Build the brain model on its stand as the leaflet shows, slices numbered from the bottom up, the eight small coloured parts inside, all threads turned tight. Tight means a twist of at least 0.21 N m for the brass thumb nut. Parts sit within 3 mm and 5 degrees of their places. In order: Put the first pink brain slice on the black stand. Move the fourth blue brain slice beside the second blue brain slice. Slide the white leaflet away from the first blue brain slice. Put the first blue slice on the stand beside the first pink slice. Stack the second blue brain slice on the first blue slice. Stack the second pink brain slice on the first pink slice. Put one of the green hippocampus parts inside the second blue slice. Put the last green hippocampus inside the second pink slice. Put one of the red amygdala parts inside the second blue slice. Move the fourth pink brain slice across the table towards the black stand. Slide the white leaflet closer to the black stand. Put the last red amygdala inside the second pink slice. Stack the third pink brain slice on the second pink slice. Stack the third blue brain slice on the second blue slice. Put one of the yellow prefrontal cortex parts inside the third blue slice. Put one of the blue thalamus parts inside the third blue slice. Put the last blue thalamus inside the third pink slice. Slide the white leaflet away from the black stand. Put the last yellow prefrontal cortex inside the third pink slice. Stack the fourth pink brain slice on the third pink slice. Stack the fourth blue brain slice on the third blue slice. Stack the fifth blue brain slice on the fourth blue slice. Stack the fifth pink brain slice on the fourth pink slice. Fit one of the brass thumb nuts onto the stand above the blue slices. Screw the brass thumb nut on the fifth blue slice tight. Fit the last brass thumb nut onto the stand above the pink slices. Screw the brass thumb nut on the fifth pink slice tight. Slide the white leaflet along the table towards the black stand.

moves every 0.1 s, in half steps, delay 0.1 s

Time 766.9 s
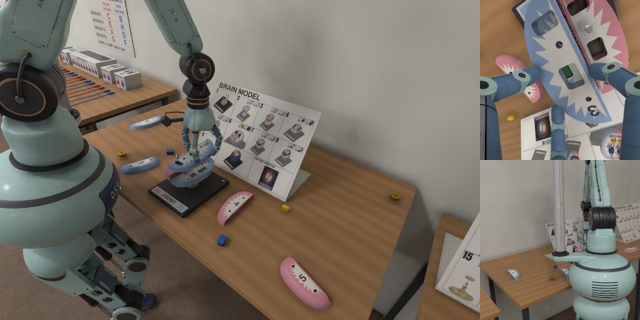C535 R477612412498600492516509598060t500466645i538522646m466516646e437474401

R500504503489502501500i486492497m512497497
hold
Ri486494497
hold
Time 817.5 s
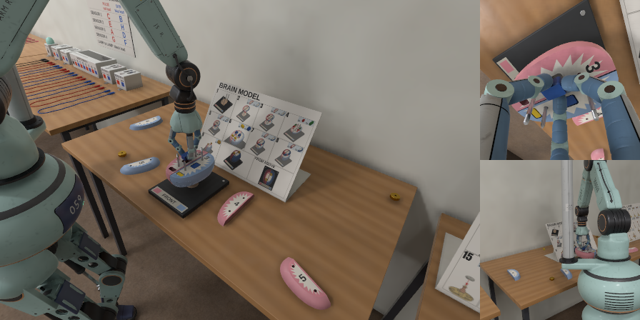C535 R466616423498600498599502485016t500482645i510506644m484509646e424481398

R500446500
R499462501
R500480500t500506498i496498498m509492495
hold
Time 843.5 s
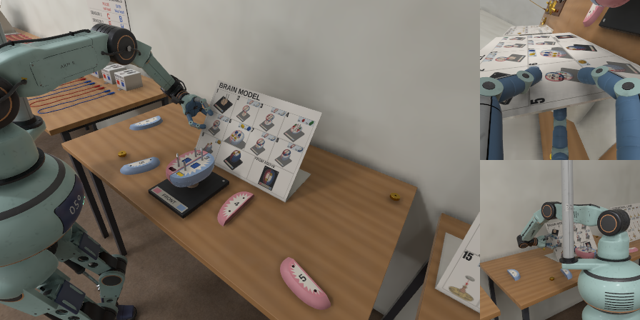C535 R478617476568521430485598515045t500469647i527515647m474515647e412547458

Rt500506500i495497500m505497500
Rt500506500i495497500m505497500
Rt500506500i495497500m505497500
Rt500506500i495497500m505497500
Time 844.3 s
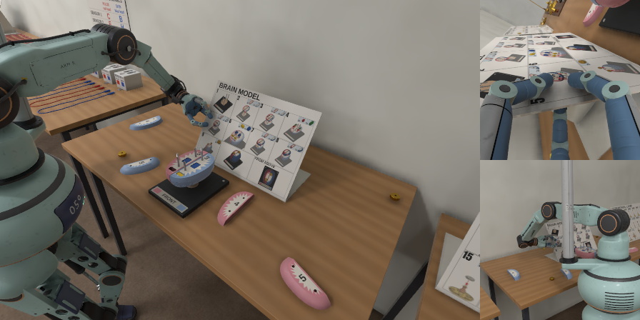C535 R478617476568521430485598515019t500483647i516509647m484509647e412547458

Rt500506500i495497500m506497500
Rt500506500i495497500m506497500
Rt500506499i495497499m506497499
Rt500501500i495497500m501499499
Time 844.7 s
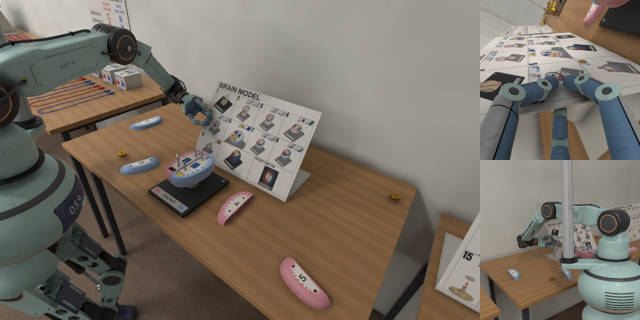C535 R478617476568521430485598515006t500490647i510506647m490506648e412547458

Rt500500499i495497499
Rt500503499i498499499m505497498
Rt500507497i495498496m510494495
Rt500510495i491496494m514492493
Rt500510494i489495493m514491491
Rt500509495
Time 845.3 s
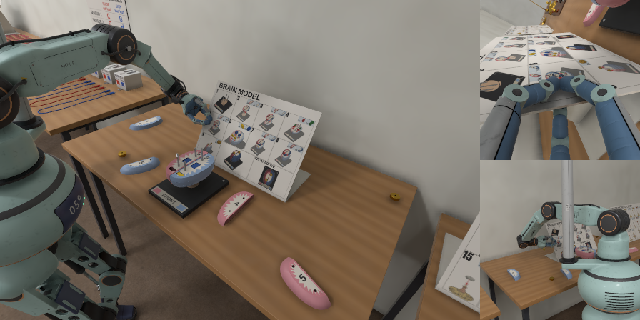C535 R478617476568521430485598515001t500493646i507503646m491506648e412547458

Ri490495494m513491492
R500500500
R511500491
R523500480
R534500474
R539500468
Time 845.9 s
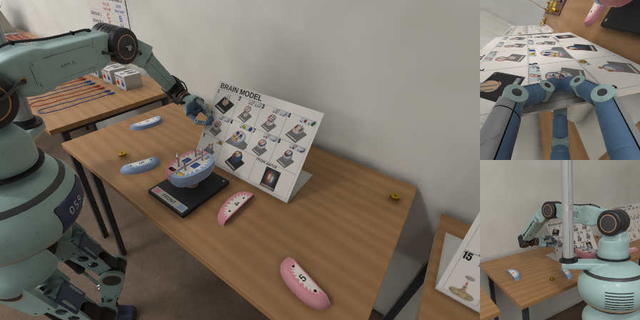C535 R481617474568521430485598515000t500493646i507503646m491505647e414546456

R541500467
R542500465
R542500468
R542500468
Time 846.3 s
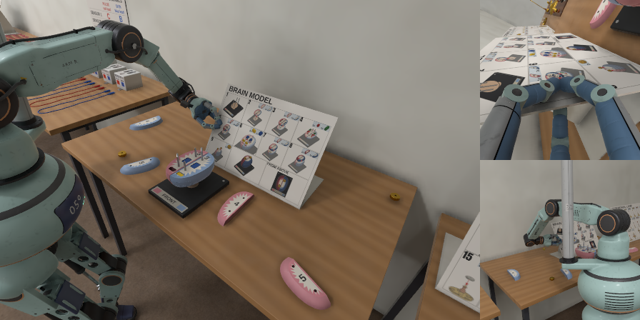C535 R489617467568521430486598516000t500493646i507503646m491505647e419544454

R541500467
R539500468
R534500474
R526500480
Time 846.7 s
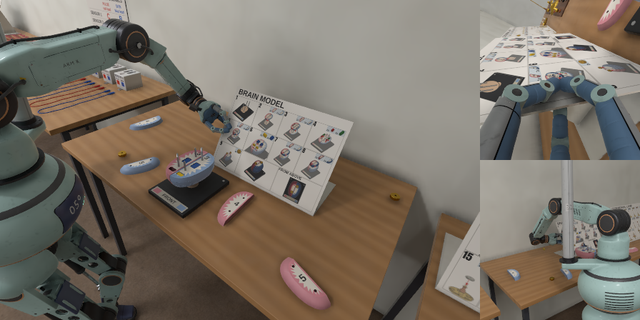C535 R498617461568521430485598516000t500493646i507503646m491505647e424543450

R513500488
hold
hold
Rt500506497i492496495m510494494
Rt500502499i497499498m504498498
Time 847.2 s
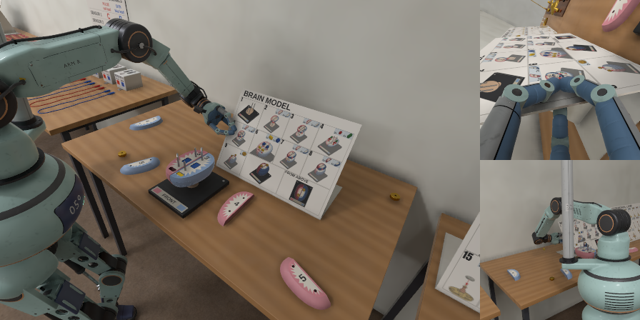C535 R501617458568521430485598516001t500492647i507503646m491506648e426543449

Rt500499500i501501500m499500500
Rt500497500i503502500m497501500
Rt500495500i504503500m496502500
Rt500484499i515509500m486508499
Rt500479500i516510501m486508499
Rt500485500i512507501m489506499
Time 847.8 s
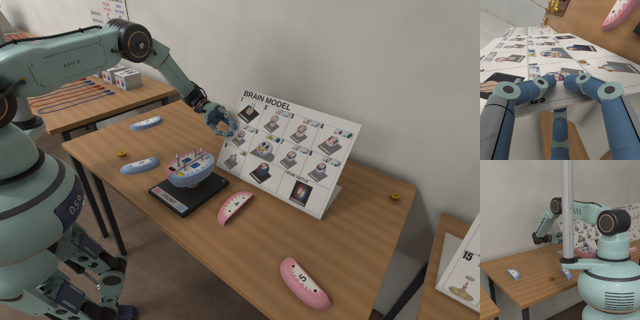C535 R501617458568521430485598516020t500482646i515508646m483510647e426543449

Rt500494500m495503499
Rm499501500
R499500501i501501500
R487500512
R469500526
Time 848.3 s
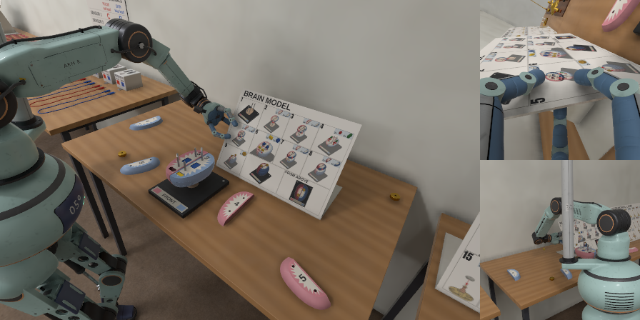C535 R501617458568521430485598516040t500472646i524513647m475514647e426543449

R453500538
R443500543
R446500543
R454500537
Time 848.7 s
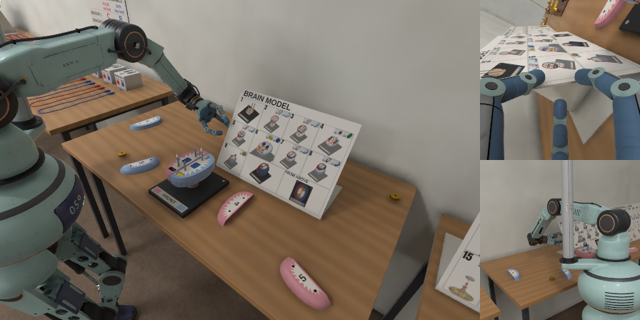C535 R492617465568521430485598515040t500472646i524514647m476514647e421544453

R473500521
hold
hold
hold
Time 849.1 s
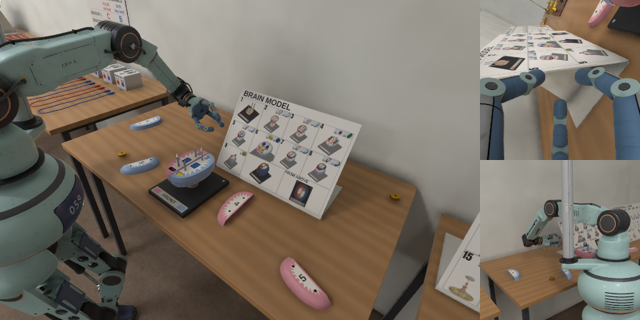C535 R486617470568521430485598515040t500472646i524514647m476514647e417545455

R508488509500496506500t500505500i495497500m504497500
R517480517504492514500t500509500
R527484530506484527500t500504501i495497500m504497500
R536494540506476538500t500504500i495497500m505497500
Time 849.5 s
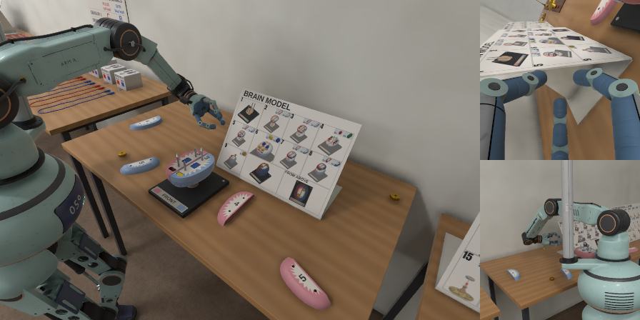C535 R487615472569525432480597516033t500476646i521512647m478513647e417542455

R542504546508468545500t500503500m505498500
R544512547510460549500t500504499i495497498m504498498
R544516547511454548500t500501500i499499500m501500500
R545518546511450542500t500501500m501499500
